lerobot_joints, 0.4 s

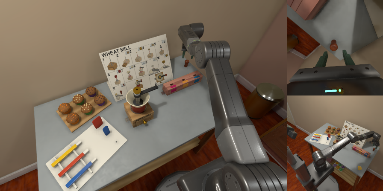R joints 18 84 14 -3 70 14, 815 -328 86, 18 -10 -98, 52 85 0, 50. Torso joints 526. Base. Camera 116 281 764, 58 -22 -79, -38 -93 -1
{"j1.pos": 18.2, "j2.pos": 83.9, "j3.pos": 14.0, "j4.pos": -2.6, "j5.pos": 70.4, "j6.pos": 13.9, "grip.pos": 45, "t1.pos": 526.0, "forward.pos": 0.0, "left.pos": 0.0, "turn_left.pos": 0.0}

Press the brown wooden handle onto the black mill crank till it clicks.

{"j1.pos": 18.2, "j2.pos": 87.3, "j3.pos": 13.4, "j4.pos": -2.7, "j5.pos": 67.5, "j6.pos": 14.1, "grip.pos": 45, "t1.pos": 526.1, "forward.pos": 0.0, "left.pos": 0.0, "turn_left.pos": 0.0}
